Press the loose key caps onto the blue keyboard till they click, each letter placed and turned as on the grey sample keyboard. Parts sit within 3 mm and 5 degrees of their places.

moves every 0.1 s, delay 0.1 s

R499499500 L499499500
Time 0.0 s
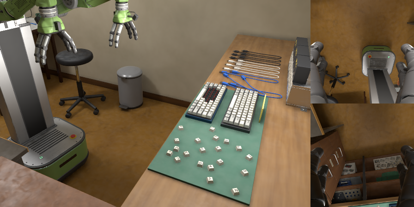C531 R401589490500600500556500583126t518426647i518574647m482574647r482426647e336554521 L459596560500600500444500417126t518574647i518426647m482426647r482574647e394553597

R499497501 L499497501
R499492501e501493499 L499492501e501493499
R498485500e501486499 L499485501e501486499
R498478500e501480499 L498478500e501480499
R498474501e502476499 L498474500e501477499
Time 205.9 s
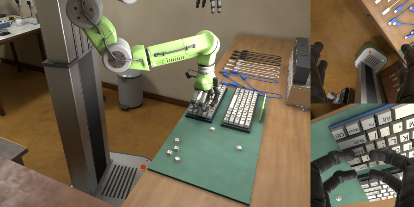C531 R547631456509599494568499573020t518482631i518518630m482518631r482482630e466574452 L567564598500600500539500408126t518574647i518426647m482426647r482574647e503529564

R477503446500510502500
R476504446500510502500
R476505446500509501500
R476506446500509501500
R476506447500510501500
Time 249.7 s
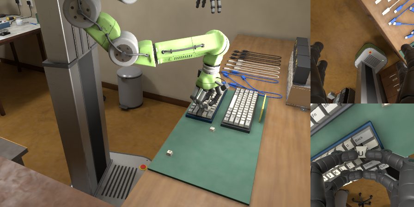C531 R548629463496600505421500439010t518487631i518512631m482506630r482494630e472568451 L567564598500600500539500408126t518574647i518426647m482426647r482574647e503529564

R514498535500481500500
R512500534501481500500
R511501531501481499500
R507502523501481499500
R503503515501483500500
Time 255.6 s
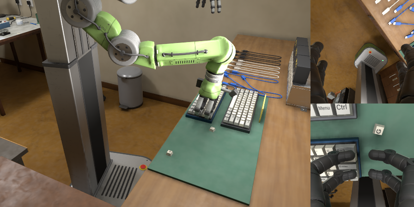C531 R544631446491599506455501411020t518482630i518518631m482518631r482483631e472567448 L567564598500600500539500408126t518574647i518426647m482426647r482574647e503529564

R465505452
R463505454498501499500
R460507456
R459507458499501499500
R457509462
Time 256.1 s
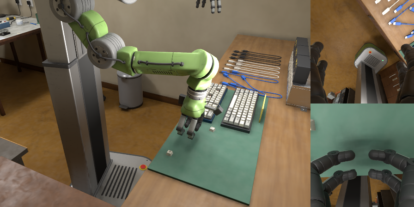C531 R526633422494600504454501411020t518482630i518518631m482518631r482482631e458568446 L567564598500600500539500408126t518574647i518426647m482426647r482574647e503529564

R457509468498501500500
R465509478498501500500
R475508487498501499500
R487505494
hold
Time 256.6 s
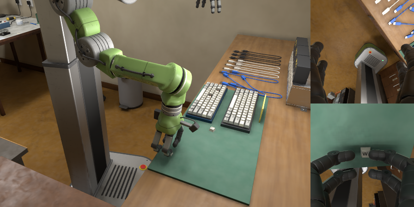C531 R508637407496600503452501412020t518482630i518518631m482518631r482482631e449569450 L567564598500600500539500408126t518574647i518426647m482426647r482574647e503529564

hold
hold
R499504500t500506500i500495500m500495500r500505500
R499507500
Rt500506500i500495500m500495500r500505500
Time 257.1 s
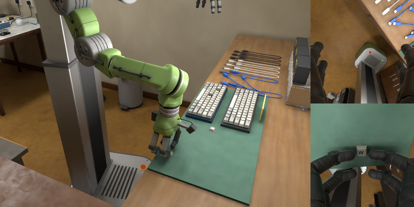C531 R507638407495600502452500412018t518483630i518517631m482517631r482483631e448569451 L567564598500600500539500408126t518574647i518426647m482426647r482574647e503529564

R499502500t500504500i500495500m500495500r500505500
Rt500498500i500499500m500495500r500505500
Rm500495500r500505500
Rm500495500r500505500
Rt500501500i500499499m500499499r500501499
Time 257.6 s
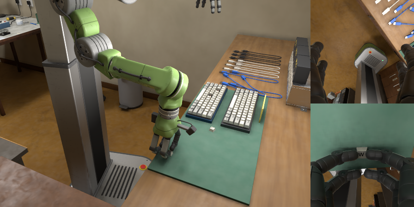C531 R507640407496600502452500412011t518487631i518513631m482509631r482491631e448569451 L567564598500600500539500408126t518574647i518426647m482426647r482574647e503529564

Rt500503499i500495498m500497498r500503498
Rm500497497r500503497
Rt500504499i500494498
hold
Rt500504498m500497499
R499500499
R499497499
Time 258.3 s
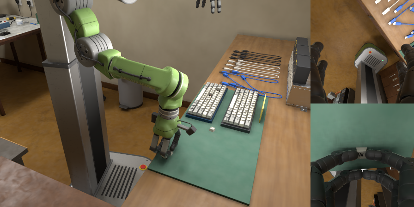C531 R507640407496600502452500412010t518487631i518512631m482506629r482493629e448569451 L567564598500600500539500408126t518574647i518426647m482426647r482574647e503529564

R499494499
R499492500
R499492500
hold
hold
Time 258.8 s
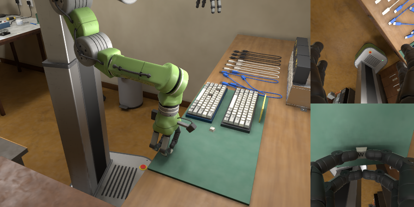C531 R507637407496600502452500412010t518487631i518512631m482506630r482493629e448569451 L567564598500600500539500408126t518574647i518426647m482426647r482574647e503529564

hold
R509496507500499501500
R519492515
R529491526
R535492536501499500500
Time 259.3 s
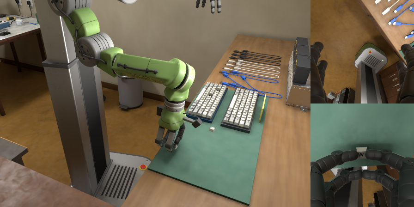C531 R512635411494600502453499412010t518487631i518512631m482506630r482493629e449569450 L567564598500600500539500408126t518574647i518426647m482426647r482574647e503529564

R537493542
R536493543
R534494545
R533494546501499500500
R531495547
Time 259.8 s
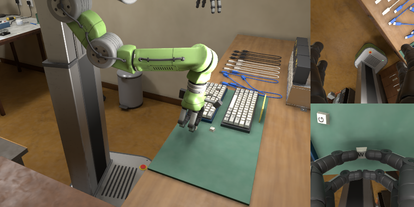C531 R531632433494600502454499411010t518487631i518512631m482506630r482493629e458568447 L567564598500600500539500408126t518574647i518426647m482426647r482574647e503529564

R530495547
R528496548501500500500
R527496549501499500500
R526496550
R526496550
